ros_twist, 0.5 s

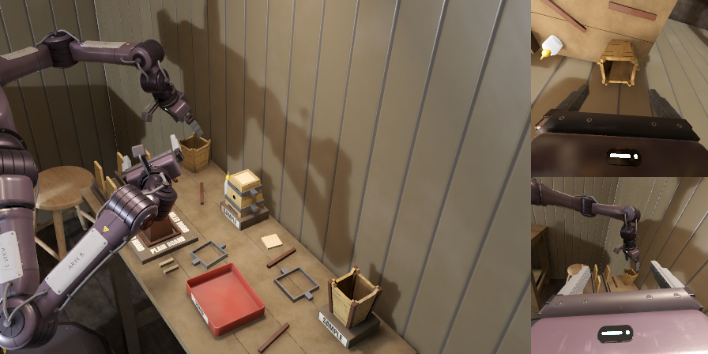R 386 -233 332, 37 93 -7, 88 -32 36, 110. L 639 75 166, 48 6 -88, -14 99 -1, 110. Base. Camera -15 -1230 1037, 48 65 -59, 82 -57 4

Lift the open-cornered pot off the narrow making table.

right_twist: {linear: {x: 0.000, y: 0.001, z: 0.000}, angular: {x: 0.00, y: 0.00, z: 0.00}}
right_gripper: {position: 0.110}
left_twist: {linear: {x: 0.027, y: -0.009, z: -0.073}, angular: {x: 0.01, y: 0.11, z: 0.12}}
left_gripper: {position: 0.110}
cmd_vel: {linear: {x: 0.000, y: 0.000}, angular: {z: 0.000}}
